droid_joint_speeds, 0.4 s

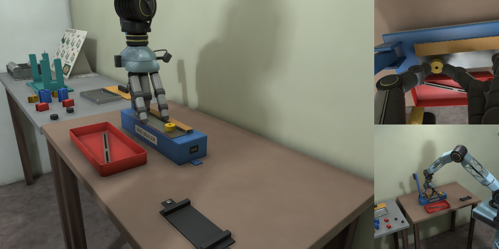R joints -32 45 -23 93 22 47 115, 756 198 95, 0 0 -100, -43 -90 0, 20, tips 0 -22 175, 30 107 170, 0 21 177, -30 109 169. Torso joints 531. Camera 171 -388 355, 76 54 -36, 58 -81 1

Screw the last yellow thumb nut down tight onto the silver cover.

[-0.11, 0.04, -0.17, 0.00, 0.18, 0.06, 0.65, 0.97, 0.000, -0.042, 0.020, 0.000, -0.006, 0.004, 0.000, 0.065, 0.037, 0.000, 0.001, -0.002, 0.000]
